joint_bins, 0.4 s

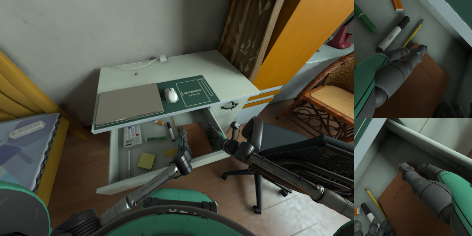R joints 16 53 -51 108 19 -24 130, 444 -102 695, 22 88 -41, 72 -43 -54, 34, tips 69 88 87, 32 132 108, 5 141 114, -21 133 109, -47 112 95. L joints 5 11 -51 102 -33 -59 155, 430 -55 691, 58 -67 -46, -45 -73 51, 34, tips 69 -88 87, 32 -133 108, 5 -141 114, -21 -133 109, -47 -113 94. Torso joints 222. Base. Head 4 46. Camera 143 5 1262, 58 5 -81, 7 -100 -1

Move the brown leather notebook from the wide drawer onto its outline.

123 117 131 131 118 118 129 91 128 128 128 128 128 128 128 128 128 128 128 128 128 128 128 133 115 126 116 124 127 128 89 128 128 128 128 128 128 128 128 128 128 128 128 128 128 128 128 128 128 128 128 128
